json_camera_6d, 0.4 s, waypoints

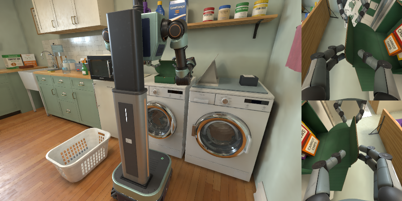R 233 -386 1402, -52 -23 82, 1 -96 -26, 30, tips 0 -24 145, 12 25 147, -12 22 146. L 91 -405 1464, 99 -3 15, -1 96 26, 31, tips 0 24 145, 12 -26 146, -12 -23 146. Base. Camera 1195, -3 -94 -35
{"right": {"position": [0.233, -0.386, 1.402], "rotation": [-0.855, 0.126, -0.503, 0.012, -0.965, -0.262], "gripper": 0.030, "thumb": [0.000, -0.024, 0.145], "index": [0.012, 0.025, 0.147], "middle": [-0.012, 0.022, 0.146]}, "left": {"position": [0.091, -0.405, 1.464], "rotation": [0.154, 0.262, -0.953, -0.014, 0.965, 0.264], "gripper": 0.031, "thumb": [0.000, 0.024, 0.145], "index": [0.012, -0.026, 0.146], "middle": [-0.012, -0.023, 0.146]}, "base": [0.000, 0.000, 0.000]}

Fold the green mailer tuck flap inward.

{"right": {"position": [0.242, -0.382, 1.388], "rotation": [-0.855, 0.127, -0.503, 0.011, -0.965, -0.263], "gripper": 0.033, "thumb": [0.000, -0.024, 0.145], "index": [0.012, 0.026, 0.147], "middle": [-0.012, 0.024, 0.146]}, "left": {"position": [0.075, -0.405, 1.462], "rotation": [0.154, 0.262, -0.953, -0.013, 0.965, 0.264], "gripper": 0.033, "thumb": [0.000, 0.025, 0.145], "index": [0.012, -0.024, 0.146], "middle": [-0.012, -0.024, 0.146]}, "base": [0.000, 0.000, 0.000]}
